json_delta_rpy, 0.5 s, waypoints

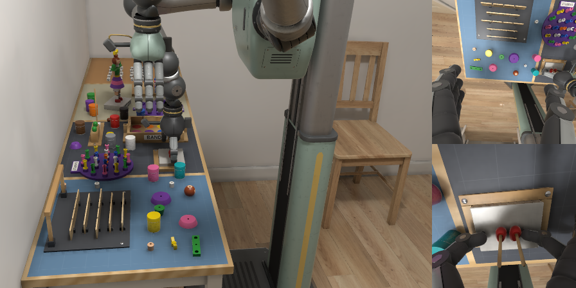R 326 -2 23, -1 -1 -100, 0 -100 1, 49, tips 0 -34 129, 23 102 129, 0 32 131, -23 103 129. L 403 272 338, 0 0 -100, 0 -100 0, 126, tips 0 76 145, 23 -74 147, 0 -74 147, -23 -74 147. Base. Camera 421 1310 723, -16 -88 -44, -99 15 5

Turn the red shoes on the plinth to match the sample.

{"right": {"position": {"x": 5.2, "y": -0.3, "z": -0.1}, "thumb": {"thumb_x": 0.0, "thumb_y": -0.3, "thumb_z": 0.0}, "index": {"index_x": 0.0, "index_y": 0.1, "index_z": -0.1}, "middle": {"middle_x": 0.0, "middle_y": 0.0, "middle_z": 0.1}, "ring": {"ring_x": 0.0, "ring_y": 0.1, "ring_z": -0.1}}, "base": {"forward": 0.0, "left": 0.1, "turn_left": 0.0}}
